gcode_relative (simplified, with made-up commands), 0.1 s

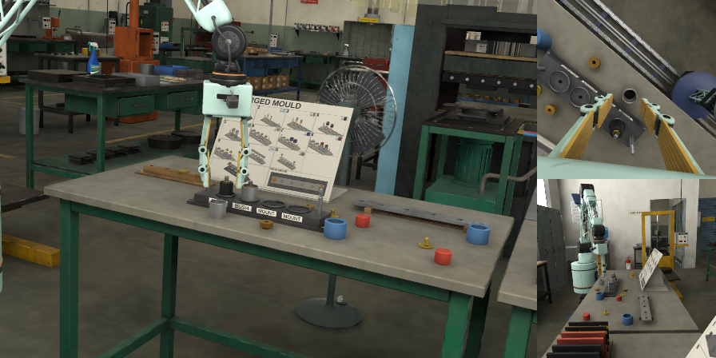R 332 -632 102, 1 -1 -100, -53 85 -1, 70. Base. Camera -1050 -1403 481, 88 41 -23, 44 -90 8

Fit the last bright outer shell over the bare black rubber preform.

G91 G1 X-2.0 Y0.9 Z-6.8 A0.1 B0.0 C-0.5 S69.6
